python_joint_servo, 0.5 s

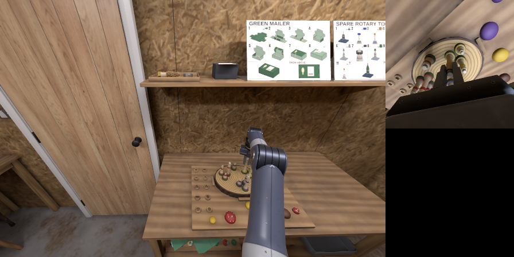R joints 20 63 36 0 81 0, 660 -215 144, -1 0 -100, -34 -94 0, 16. Torso joints 508. Base. Camera 32 151 760, 87 -1 -49, -1 -100 0
arm.servo_j([0.344, 1.106, 0.632, -0.001, 1.411, 0.002])
arm.gripper.move(0.016)
torso.move(0.508)
base.move(0.000, 0.000, 0.000)

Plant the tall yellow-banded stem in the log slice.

arm.servo_j([0.345, 1.102, 0.645, 0.002, 1.397, 0.001])
arm.gripper.move(0.027)
